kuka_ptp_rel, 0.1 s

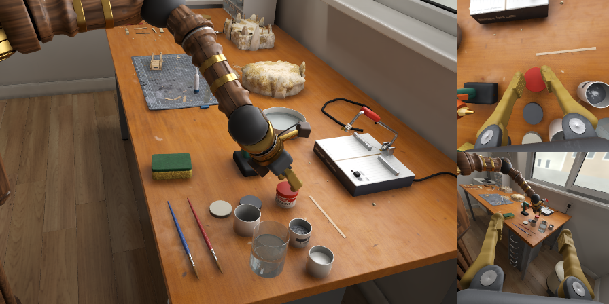R joints 138 43 19 117 55 -53 43, 422 -101 319, 6 100 -7, 99 -7 -8, 100. L joints 106 55 44 87 58 60 107, 547 514 69, 32 51 -80, 85 -53 0, 30. Torso joints 349. Camera 714 -181 608, -34 75 -57, 89 45 6

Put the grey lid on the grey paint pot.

L: PTP_REL {A1 0.35, A2 -0.19, A3 0.42, A4 1.70, A5 1.67, A6 2.71, A7 3.22}
L: GRIP(45.4)
